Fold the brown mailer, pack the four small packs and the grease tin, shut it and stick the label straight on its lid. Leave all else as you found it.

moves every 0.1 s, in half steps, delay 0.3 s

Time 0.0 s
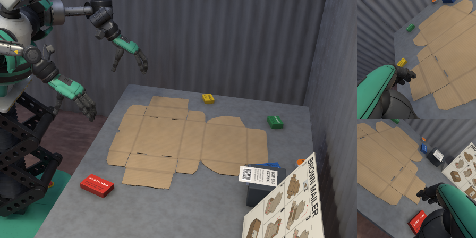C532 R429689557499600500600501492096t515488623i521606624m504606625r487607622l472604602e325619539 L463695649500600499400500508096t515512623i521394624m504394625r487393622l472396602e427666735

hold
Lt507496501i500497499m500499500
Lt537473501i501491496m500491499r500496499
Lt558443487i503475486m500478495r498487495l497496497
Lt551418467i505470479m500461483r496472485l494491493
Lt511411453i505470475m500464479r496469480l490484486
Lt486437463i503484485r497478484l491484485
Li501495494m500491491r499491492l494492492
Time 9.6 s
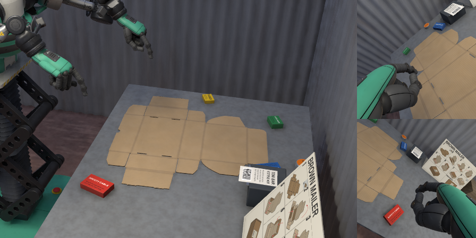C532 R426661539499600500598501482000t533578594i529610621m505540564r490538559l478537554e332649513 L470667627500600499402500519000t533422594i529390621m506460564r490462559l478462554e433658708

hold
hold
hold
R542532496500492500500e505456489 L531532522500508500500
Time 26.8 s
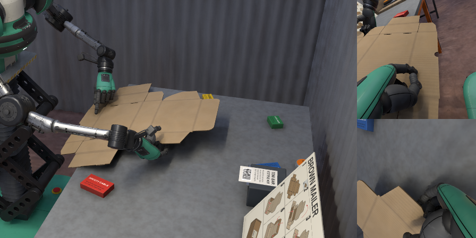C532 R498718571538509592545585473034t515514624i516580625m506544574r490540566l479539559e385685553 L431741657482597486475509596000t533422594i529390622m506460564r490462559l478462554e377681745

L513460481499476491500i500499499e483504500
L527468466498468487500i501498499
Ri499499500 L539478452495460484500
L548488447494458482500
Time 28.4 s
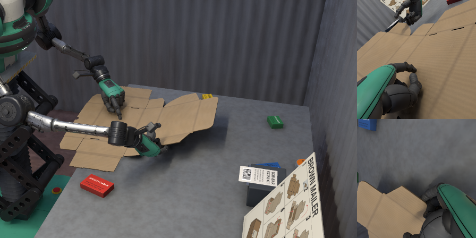C532 R498716571538509592545585473035t515513624i515583626m506544574r490540566l479539559e385686552 L448739640514597478433525570000t533422594i529385619m506460564r490462559l478462554e367696728

Ri500494499
L498516501i500508504
Ri500494500 L498518501i499509504
Li499510504
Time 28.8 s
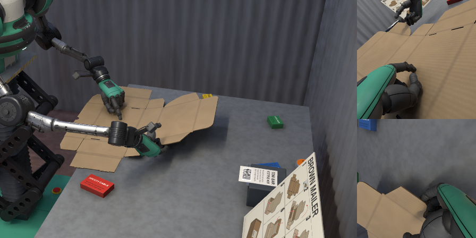C532 R498716571538509592545585473035t515513624i515582625m506544574r490540566l479539559e385686552 L448740639514596478433526570000t533422594i529384618m506460564r490462559l478462554e367696728

L496520501i499512505
hold
Li499513505
Li499514505
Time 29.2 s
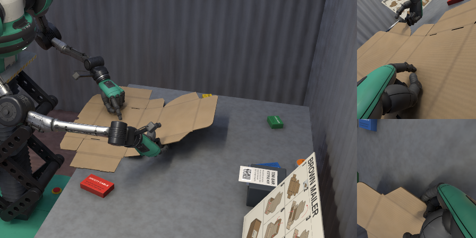C532 R498716571538509592545585473034t515513624i515580625m506544574r490540566l479539559e385685552 L448740639514596477434527570000t533422594i529384619m506460564r490462559l478462554e367696728

Li499515505
Li499516505
Li498517506
R496492501494490495500
R488478504483470483500 Li498517506
R475462506476458473500 Li498519506
R462448506475456469500
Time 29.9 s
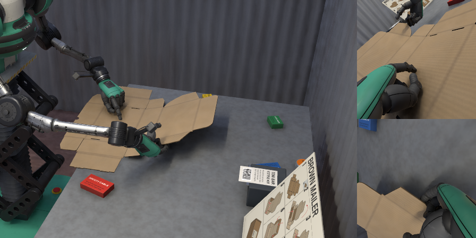C532 R498716571538509592545585473034t515513624i515580625m506544574r490540566l479539559e385686552 L448740639515596477434527570000t533422594i529386619m506460564r490462559l478462554e367696728

R455444506476454471500e484490467 L495522504i498520506
R451450504479452471500 Li498520506
R449458505482450471500 Li498521506
R446464505483450470500m500500501
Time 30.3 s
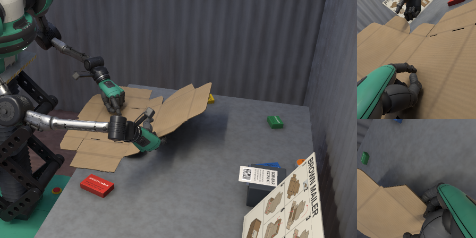C532 R492709572515520597565571475034t515513624i515580626m506544574r490540566l479539559e384684549 L448739639515596477434527570000t533422594i529387620m506460564r490462559l478462554e367696728

R444470504486450471500 Li498522506
R439474505484448472500
R432480505484448472500i501496499 Li498523505
R426488507487448475500
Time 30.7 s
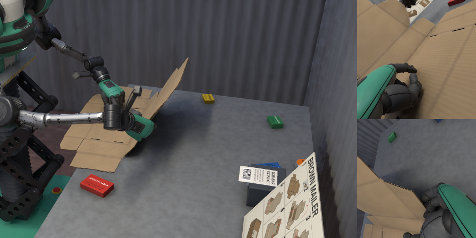C532 R479700573486535593585552493034t515513624i515580625m506544574r490540566l479539559e382682543 L448739639515596476434527570000t533422594i529387620m506460564r490462559l478462554e367696728

R422498508486448478500 Li498523505
R420508509486446478500i500498500
R419520512487444482500 Li498523506
R422532512488444487500
